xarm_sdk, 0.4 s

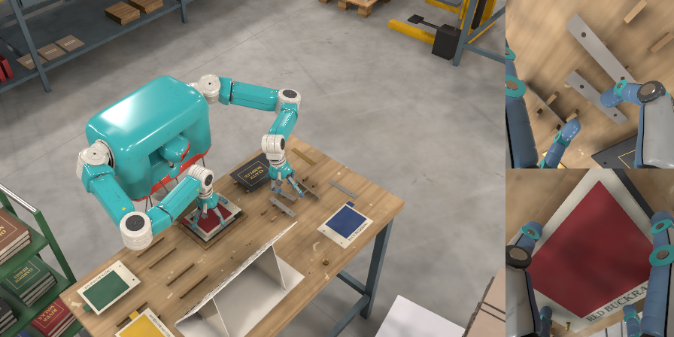R 338 -38 46, 1 7 -100, -100 5 -1, 124, tips 0 -69 123, 82 0 119, 0 68 124, -78 0 121. L 477 221 77, 18 7 -98, -7 -99 -9, 33, tips 0 23 111, 95 0 110, 0 -23 111, -95 0 110. Base. Camera 1313 -795 1494, -50 50 -71, 74 67 -4
right.set_servo_cartesian([337.9, -38.0, 45.7, -179.4, 4.1, -92.7])
right.set_gripper_position(834)
right.move_thumb(0.0, -68.7, 123.4)
right.move_index(81.6, 0.0, 119.0)
right.move_middle(0.0, 68.4, 123.8)
right.move_ring(-78.1, 0.0, 120.6)
left.set_servo_cartesian([477.4, 220.8, 76.6, -175.0, -10.1, -4.8])
left.set_gripper_position(225)
left.move_thumb(0.0, 23.5, 111.1)
left.move_index(94.9, 0.0, 109.8)
left.move_middle(0.0, -23.3, 111.0)
left.move_ring(-94.9, 0.0, 109.8)
base.move(0.0, 0.0, 0.0)

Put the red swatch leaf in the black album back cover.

right.set_servo_cartesian([338.5, -38.1, 41.1, -179.2, 3.8, -92.7])
right.set_gripper_position(733)
right.move_thumb(0.0, -44.7, 126.9)
right.move_index(76.7, 0.0, 121.0)
right.move_middle(0.0, 34.9, 126.8)
right.move_ring(-75.5, 0.0, 121.9)
left.set_servo_cartesian([477.3, 227.2, 62.5, -176.7, -7.5, -4.5])
left.set_gripper_position(227)
left.move_thumb(0.0, 23.7, 111.0)
left.move_index(96.0, 0.0, 108.5)
left.move_middle(0.0, -22.6, 111.3)
left.move_ring(-96.0, 0.0, 108.5)
